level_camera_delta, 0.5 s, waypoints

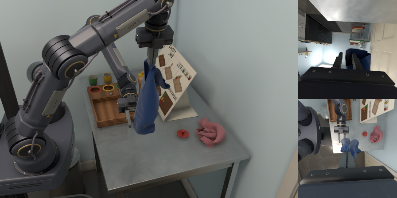R 18 429 868, -7 98 19, 95 1 31, 2. L -42 723 889, 19 31 -93, 98 0 20, 30. Base. Camera 900, 1 56 83, 100 -2 0

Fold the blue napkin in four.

R500501501499500500498 L501501495500500500470 B500500500
